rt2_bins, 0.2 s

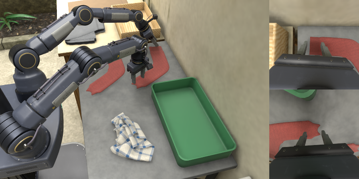R 580 146 868, 2 1 -100, -87 -49 -3, 52. L 762 435 872, 57 -7 -82, -10 -99 2, 48. Base. Camera 356 -705 1714, 16 67 -73, 97 -23 0

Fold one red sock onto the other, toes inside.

0 128 128 117 128 128 128 135 127 128 117 128 128 128 144 128 128 128
